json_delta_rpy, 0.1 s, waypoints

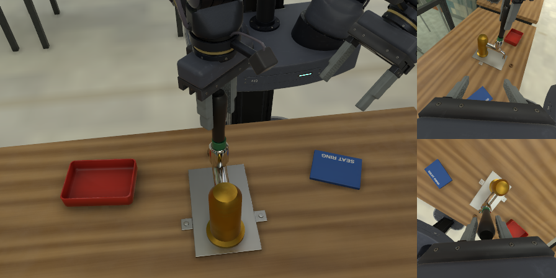R 519 -234 228, 0 0 -100, 62 -79 0, 41. L 493 -8 220, 23 -66 -72, -94 -34 0, 79. Camera 973 -305 658, -68 8 -73, 16 99 -4

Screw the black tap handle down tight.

{"right": {"position": {"x": 0.3, "y": 0.9, "z": -0.3}, "rotation": {"roll": 0.1, "pitch": 0.1, "yaw": 40.0}}, "left": {"position": {"x": -0.4, "y": -0.2, "z": 0.3}, "rotation": {"roll": 0.3, "pitch": -0.3, "yaw": -0.5}}}
